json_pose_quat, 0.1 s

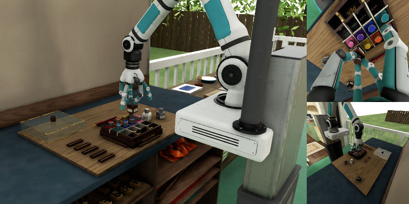R 531 1 140, 0 0 -100, 100 -2 0, 17, tips 0 -18 146, 89 -29 145, 9 13 146, -10 14 146, -89 -29 145. Base. Camera -302 942 560, 57 -76 -32, -79 -61 4
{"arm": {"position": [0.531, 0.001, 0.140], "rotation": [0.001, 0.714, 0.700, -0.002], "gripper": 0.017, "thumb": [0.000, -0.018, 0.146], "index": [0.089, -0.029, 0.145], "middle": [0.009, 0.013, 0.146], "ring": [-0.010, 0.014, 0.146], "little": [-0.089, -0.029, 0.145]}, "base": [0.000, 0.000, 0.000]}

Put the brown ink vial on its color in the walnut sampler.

{"arm": {"position": [0.505, 0.044, 0.140], "rotation": [0.002, 0.717, 0.697, -0.002], "gripper": 0.003, "thumb": [0.000, -0.012, 0.143], "middle": [0.007, 0.009, 0.144], "ring": [-0.007, 0.009, 0.144]}}
